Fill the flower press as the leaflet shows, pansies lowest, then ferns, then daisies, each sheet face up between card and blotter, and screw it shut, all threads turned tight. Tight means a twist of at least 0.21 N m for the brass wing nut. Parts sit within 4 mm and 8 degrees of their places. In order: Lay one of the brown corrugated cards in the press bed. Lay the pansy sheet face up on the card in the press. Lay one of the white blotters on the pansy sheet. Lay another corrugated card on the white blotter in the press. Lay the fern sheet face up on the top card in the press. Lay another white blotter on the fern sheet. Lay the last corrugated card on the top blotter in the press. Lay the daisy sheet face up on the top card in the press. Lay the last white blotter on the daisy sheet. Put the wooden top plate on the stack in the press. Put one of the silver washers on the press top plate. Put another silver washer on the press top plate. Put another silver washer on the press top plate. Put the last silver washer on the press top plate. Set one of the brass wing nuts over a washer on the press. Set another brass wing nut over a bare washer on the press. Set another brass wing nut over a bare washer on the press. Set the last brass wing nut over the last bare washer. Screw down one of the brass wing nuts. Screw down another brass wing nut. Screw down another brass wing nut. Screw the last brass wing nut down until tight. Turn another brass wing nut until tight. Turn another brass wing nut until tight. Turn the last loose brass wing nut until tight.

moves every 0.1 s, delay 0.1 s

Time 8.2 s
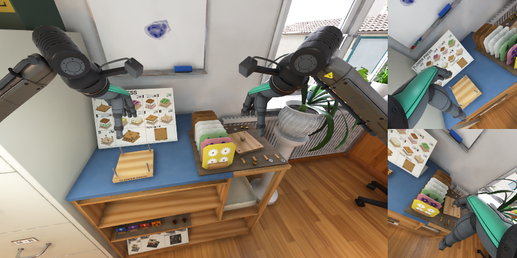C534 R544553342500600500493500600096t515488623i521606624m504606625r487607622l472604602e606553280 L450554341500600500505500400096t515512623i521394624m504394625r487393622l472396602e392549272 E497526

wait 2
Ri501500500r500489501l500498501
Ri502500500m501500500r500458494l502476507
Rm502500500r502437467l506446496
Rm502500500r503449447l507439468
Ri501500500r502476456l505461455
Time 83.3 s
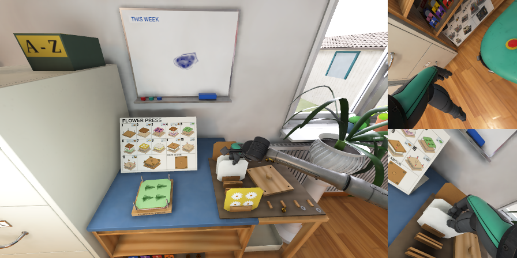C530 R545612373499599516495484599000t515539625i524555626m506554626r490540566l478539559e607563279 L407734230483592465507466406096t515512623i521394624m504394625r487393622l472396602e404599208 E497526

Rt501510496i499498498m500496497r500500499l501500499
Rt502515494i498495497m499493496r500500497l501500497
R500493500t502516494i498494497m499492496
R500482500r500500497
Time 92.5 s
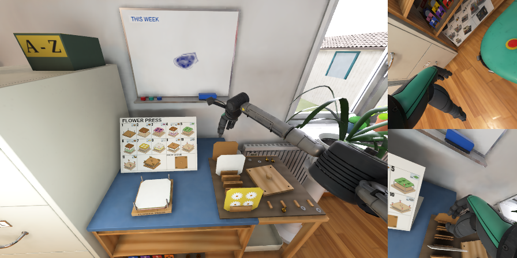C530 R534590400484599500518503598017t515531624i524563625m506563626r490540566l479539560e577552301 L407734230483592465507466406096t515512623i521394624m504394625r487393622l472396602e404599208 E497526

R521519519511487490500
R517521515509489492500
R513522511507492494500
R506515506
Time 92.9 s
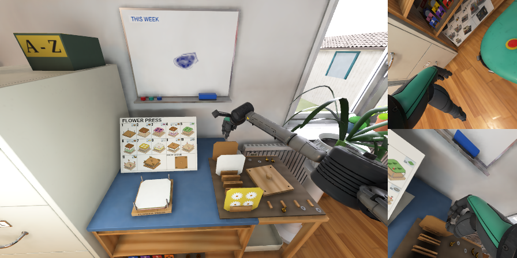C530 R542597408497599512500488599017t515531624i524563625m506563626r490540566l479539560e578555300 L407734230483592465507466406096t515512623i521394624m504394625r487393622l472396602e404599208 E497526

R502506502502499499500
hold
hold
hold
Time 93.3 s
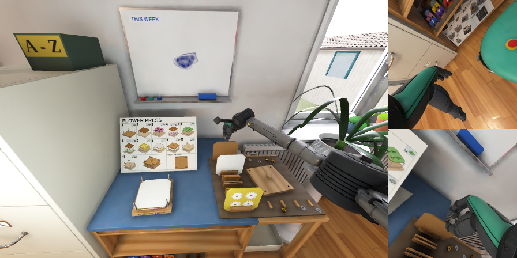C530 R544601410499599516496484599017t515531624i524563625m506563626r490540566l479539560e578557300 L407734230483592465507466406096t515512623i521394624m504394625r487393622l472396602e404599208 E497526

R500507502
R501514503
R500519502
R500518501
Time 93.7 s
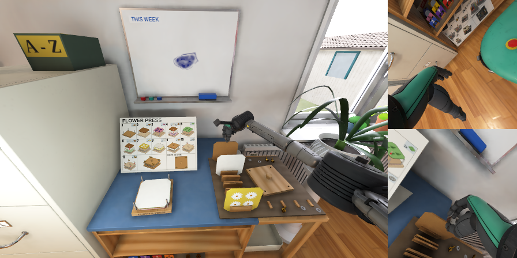C530 R544605411499599515496485599017t515531624i524563625m506563626r490540566l479539560e577557300 L407734230483592465507466406096t515512623i521394624m504394625r487393622l472396602e404599208 E497526

R500517500
R500514500
R501508500
R500503500
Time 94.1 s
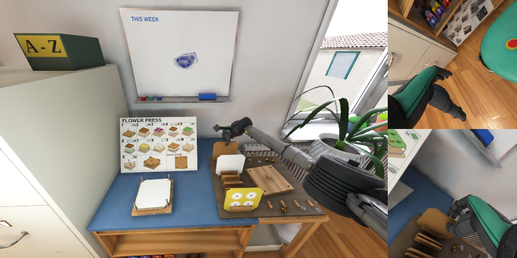C530 R544611411499599515496485599017t515531624i524563625m506563626r490540566l479539560e575560300 L407734230483592465507466406096t515512623i521394624m504394625r487393622l472396602e404599208 E497526

hold
hold
Rt500503500i500498500m500496500
Rt500505500i500496500m500494499
Rt500505500i500496500
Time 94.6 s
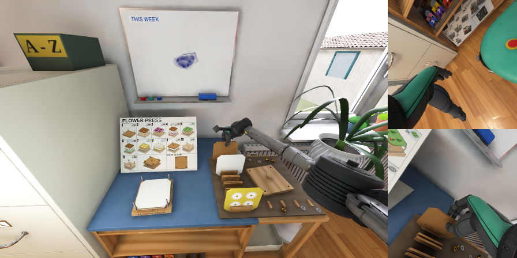C530 R544612411499599516496484599016t515531624i524563625m506562626r490540566l479539560e574560300 L407734230483592465507466406096t515512623i521394624m504394625r487393622l472396602e404599208 E497526

Rt500505500i500496500m500495500
Rt500504500i500496500m500496500
Rt500504500i500495500m500496500
Rt500505500i500495500m500495500
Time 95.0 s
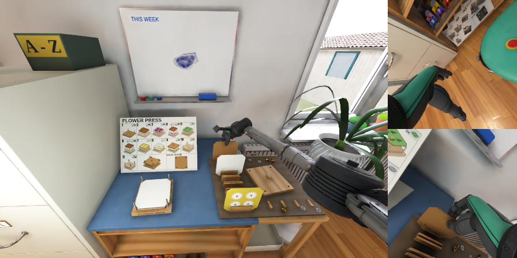C530 R544612411499599516496484599004t515537625i524557625m506555625r490540566l479539560e574560300 L407734230483592465507466406096t515512623i521394624m504394625r487393622l472396602e404599208 E497526

Rt500499500i500495500m500500499
Rt500504499i499499500m500498499
Rt501510496i499498498m500496497r500501498l500500499
Rt501516494i498496497m500494497r500500497l500500497
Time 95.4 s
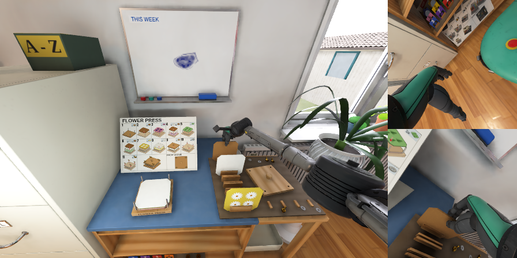C530 R544612411499599516496484599002t515537625i524553626m506554625r490540566l479539560e574560300 L407734230483592465507466406096t515512623i521394624m504394625r487393622l472396602e404599208 E497526

Rt501516494i499494497m499493496
Rt501514495r500500497l501500497
Rr500500497l501501497
hold
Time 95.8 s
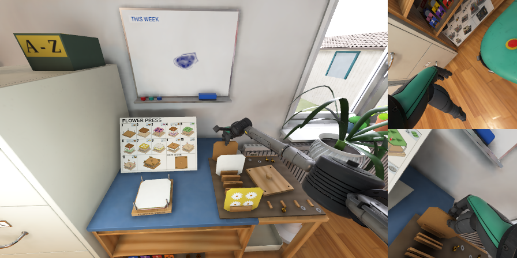C530 R544612411499599516496484599000t515540624i524554625m506554625r491540563l479539557e574560300 L407734230483592465507466406096t515512623i521394624m504394625r487393622l472396602e404599208 E497526

Rr500500497l500500498
R500497500m500493497l500500498
R500487500r499500497l500500498
R500475500
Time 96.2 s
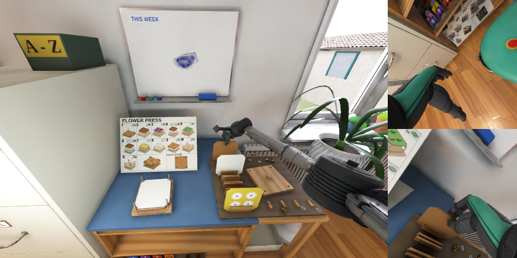C530 R544612411499599516496484599000t515540624i524554625m506554625r491540559l479540554e574560300 L407734230483592465507466406096t515512623i521394624m504394625r487393622l472396602e404599208 E497526

R500464500e506490501
R500458500r500501499l500501499
R500450500
R500445500
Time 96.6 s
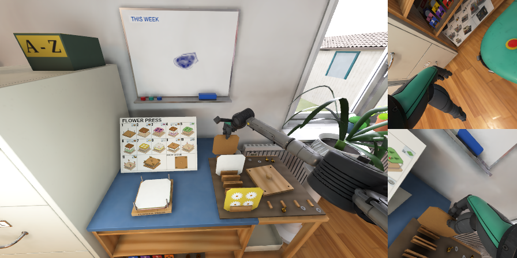C530 R544599411499599516496484599000t515540624i524554625m507554625r490540558l479540552e577556300 L406734230483592465507466406096t515512623i521394624m504394625r487393622l472396602e404599208 E497526

R499443499r500501499l500501499
R496445497498502502500
R489454492495506505500
R481466486491510507500r500502499
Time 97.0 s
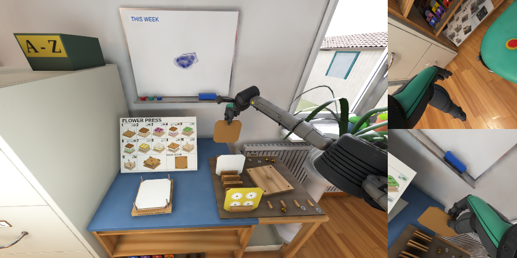C530 R543577411499599515497485599000t515540624i524554625m507554625r490541556l478541551e578547301 L406734230483592465507466406096t515512623i521394624m504394625r487393622l472396602e404599208 E497526

R476479482489512508500
R475488481489513509500
R476495481489514510500
R476498480489514510500
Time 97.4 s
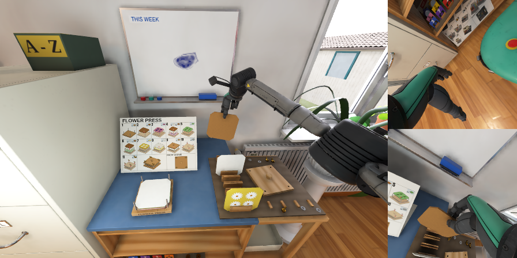C530 R535566403489599503513498599000t515540624i524554625m507554625r490543556l478542551e573541303 L407734230483592465507466406096t515512623i521394624m504394625r487393622l472396602e405599208 E497526

R476501480489513509500
R475504480489513509500
R475507480488513510500
R476509480488513510500
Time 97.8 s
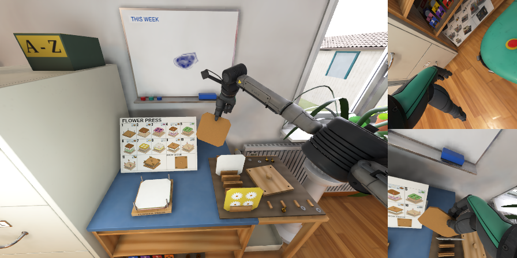C530 R524567395475596492531516594000t515540624i524554625m507554625r490543556l478542551e570540304 L407734230483592465507466406096t515512623i521394624m504394625r487393622l472396602e404599208 E497526

R476512480488513509500e490510501
R477515480489514509500
R476517480489513510500
R477519480489513510500
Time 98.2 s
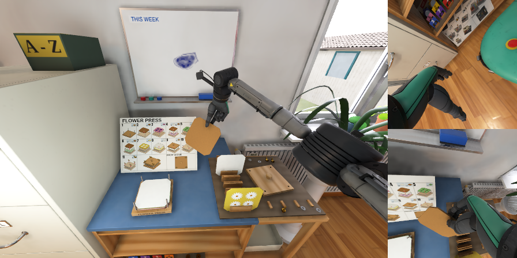C530 R514571386460590483545536582000t515540624i524554625m507554625r490543556l478542551e566544304 L407734230483592465507466406096t515512623i521394624m504394625r487393622l472396602e404599208 E497526

R476521479489513509500
R476523479489513509500
R475524479489513510500
R476526479488513510500
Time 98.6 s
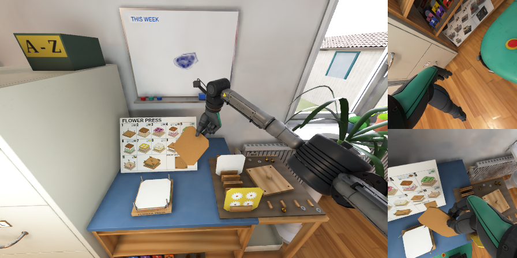C530 R503579378445581479553553566000t515540624i524554625m507554625r490543556l478542551e565551304 L407734230483592465507466406096t515512623i521394624m504394625r487393622l472396602e404599208 E497526

R476527479488513510500
R476527479489513509500
R476527479489513509500
R476526479489513510500
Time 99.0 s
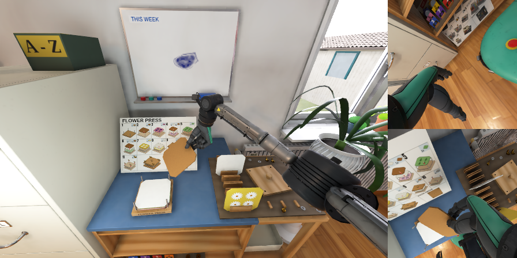C530 R493590369430568479555570546000t515540624i524554625m507554625r490543556l478542551e565560302 L407734230483592465507466406096t515512623i521394624m504394625r487393622l472396602e404599208 E497526

R476526479489514510500
R476527478489514510500e496528489
R476528478489513509500
R477528478489512509500
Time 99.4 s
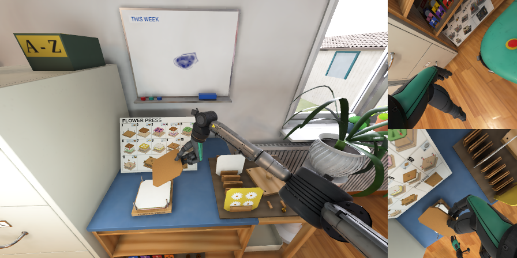C530 R482600361418555484551583523000t515540624i524554625m507554625r490543556l478542551e564570298 L406734230483592465507466406096t515512623i521394624m504394625r487393622l472396602e404599208 E497526

R481528482492510508500
R487527488494507505500t502514495m499492496
R494517494497504503500
R498507498
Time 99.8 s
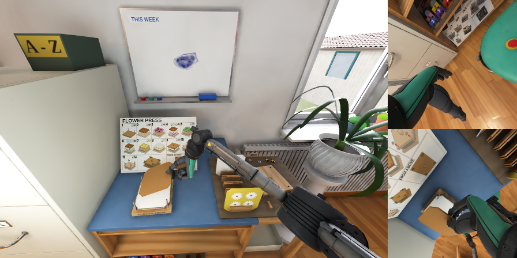C530 R474611354411545490544590506000t515540624i524554625m507554625r490543556l478542551e562579294 L407734230483592465507466406096t515512623i521394624m504394625r487393622l472396602e405599208 E497526

hold
hold
hold
R497509499502499499500
R493518499503498499500
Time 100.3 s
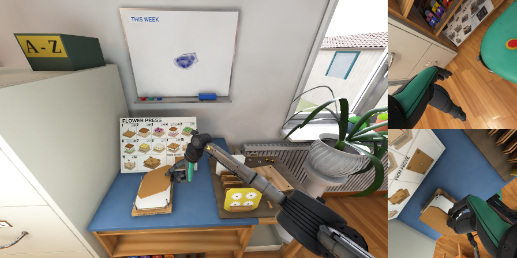C530 R474613353410543491543590504000t516539624i524554625m506553625r490543556l478542551e562580293 L407734230483592465507466406096t515512623i521394624m504394625r487393622l472396602e405599208 E497526

R491523498502498500500
R490521499502499500500
R492520499
R495519499
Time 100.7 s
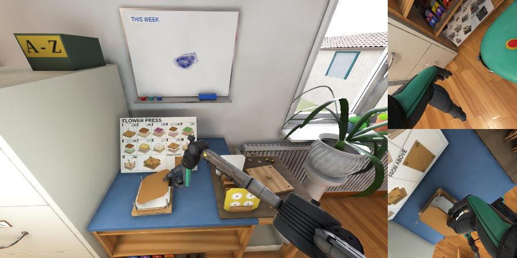C530 R470621353411544490543590508000t516539624i524554625m506553625r490543556l478542551e560582292 L407734230483592465507466406096t515512623i521394624m504394625r487393622l472396602e405599208 E497526

R500519500
R504519500
R505516500
R504513500
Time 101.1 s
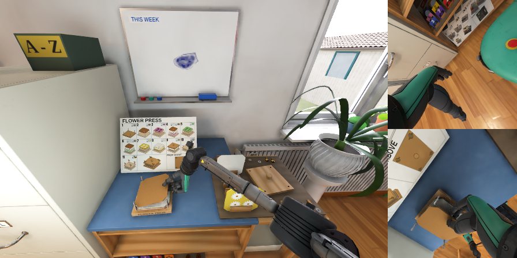C530 R470629353411544491543590509000t516539624i524554625m506553625r490543556l478542551e558584291 L407734230483592465507466406096t515512623i521394624m504394625r487393622l472396602e405599208 E497526

R502508500
Rm499494497
hold
R499502500
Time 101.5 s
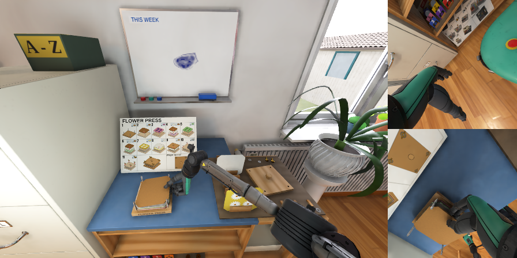C530 R471632353411544491543590509000t516539624i524554625m506553625r490543556l478542551e558585290 L406734230483592465507466406096t515512623i521394624m504394625r487393622l472396602e404599208 E497526

hold
Rt501511497i499495499m500496498
Rt500504499i500498499m500498499
R500500500t500499500i500501500m500501500
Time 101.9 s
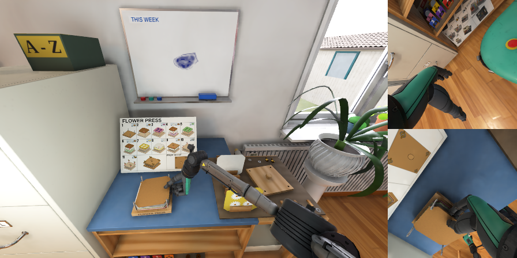C530 R470632353411544491543590509000t516539625i524554625m506553625r490543556l478542551e558585290 L406734230483592465507466406096t515512623i521394624m504394625r487393622l472396602e404599208 E497526

R502498500t500499500i500502500m500502500
R505497500t500499500i500502500m500503500
R510497501t500498500i500503500m500503500
R515497501t500495500i500505500m500506500r500499501l500499501
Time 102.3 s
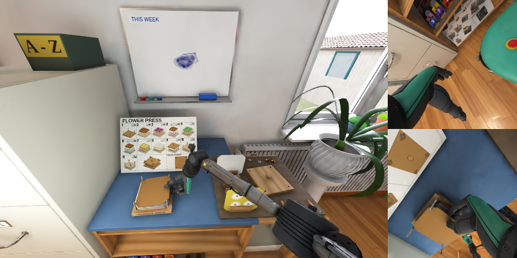C530 R472631353411544491544590509005t515537625i524557625m506556625r490543556l478542551e559585290 L407734230483592465507466406096t515512623i521394624m504394625r487393622l472396602e405599208 E497526

R520496502t500494500i500506500m500506500r500499502e512503497
R523493502m500505500r500498506l501498505
R528480502501498499500r500499504
R533467502503496498500l500499503
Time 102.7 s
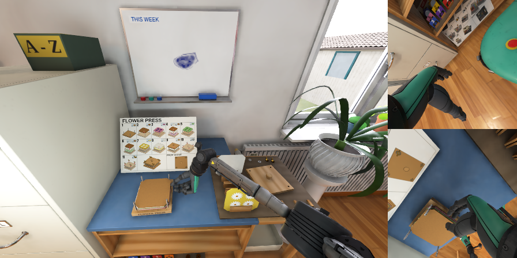C530 R480629354411545491544589509016t515531625i524563625m506562625r490541560l478540554e564585289 L407734230483592465507466406096t515512623i521394624m504394625r487393622l472396602e404599208 E497526

R532464500506492495500i499500500r500498503l501499503
R527470496509488491500r500498503
R523474494511486490500r500499503
R522475494511485490500r500500502l500500502
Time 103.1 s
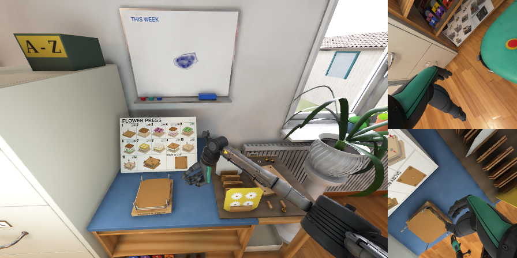C530 R493617353417554485550584523017t515531625i524563625m506563625r491539563l479538557e575581289 L406734230483592465507466406096t515512623i521394624m504394625r487393622l472396602e404599208 E497526

R522476494511486490500
R521476494511486490500r500501502
R522477494511486490500
R522476494511486490500
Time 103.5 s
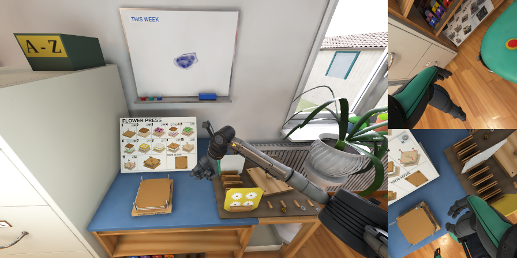C530 R502608350429567480554571546017t515531625i523563625m506563625r491540565l479538559e583575290 L406734230483592465507466406096t515512623i521394624m504394625r487393622l472396602e404599208 E497526

R521476493511486490500
R521477493511486490500
R521478493511486489500
R521480493510486489500e516490495
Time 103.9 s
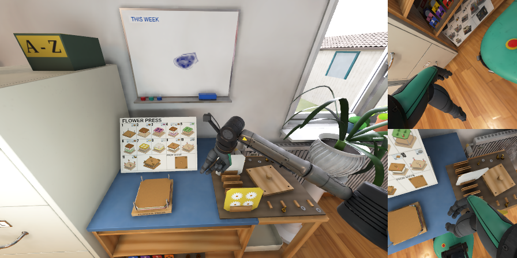C530 R512599347444580479552554567017t515531625i523563625m506563625r491540566l479539559e591569289 L407734230483592465507466406096t515512623i521394624m504394625r487393622l472396602e405599208 E497526

R521481493510486490500
R521482492511486490500
R521484492511486490500
R521486492511486490500
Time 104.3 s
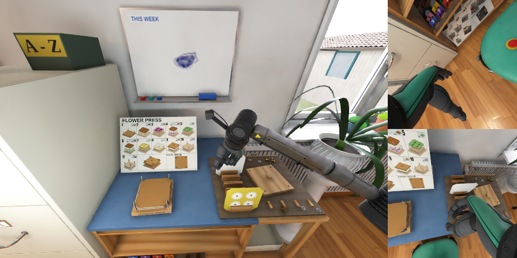C530 R521592344460590484544534583017t515531625i523563625m506563625r491540566l479539559e598564286 L406734229483592465507466406096t515512623i521394624m504394625r487393622l472396602e404598208 E497526

R521489492511486490500
R522492492511486490500
R522497492511486490500
R522502492511486490500
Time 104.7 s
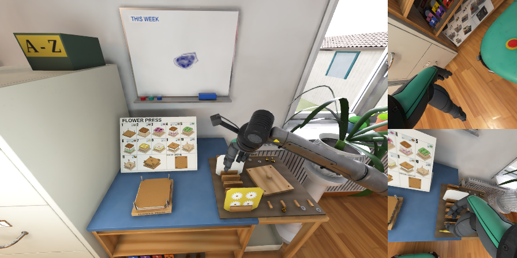C530 R530588341476597492529515594017t515531625i523563625m506563625r491540566l479539559e606560281 L407734230483592465507466406096t515512623i521394624m504394625r487393622l472396602e404598208 E497526

R522508491511486490500
R522513491511486490500
R522516491511486490500
R521519491511487490500
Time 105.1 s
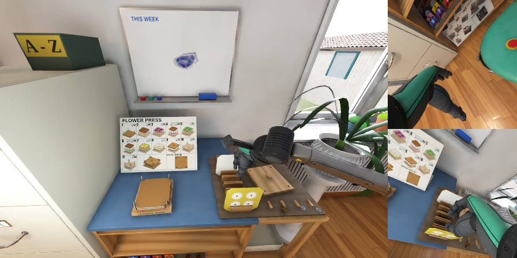C530 R540592339490599504511497599017t515531625i523563625m506563625r491540566l479539559e615557271 L407734230483592465507466406096t515512623i521394624m504394625r487393622l472396602e404599208 E497526

R518521493509489492500
R513522495506492494500
R507515497503496497500
hold
